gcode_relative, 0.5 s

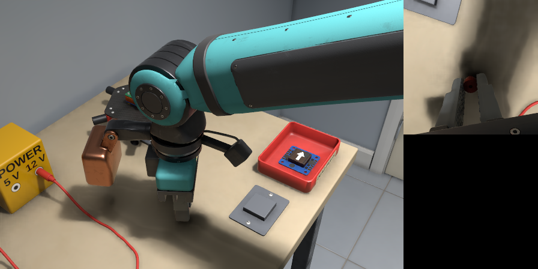R 660 62 823, 0 0 -100, -52 86 0, 17. Camera 372 392 1329, 46 -61 -64, -81 -58 -2

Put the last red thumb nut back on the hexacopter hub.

G91 G1 X2.3 Y-1.1 Z38.8 A0.0 B0.0 C0.0 S12.2
